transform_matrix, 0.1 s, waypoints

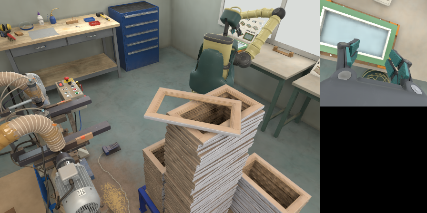R 635 50 184, 39 -16 -91, -39 -92 0, 80. Base. Camera -2038 -637 1153, 66 43 -62, 55 -84 0
matrix: 0.838 -0.385 0.387 0.635 -0.350 -0.923 -0.162 0.050 0.420 0.000 -0.908 0.184; gripper: 0.080
base: 0.000 0.000 0.000

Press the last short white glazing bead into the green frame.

done
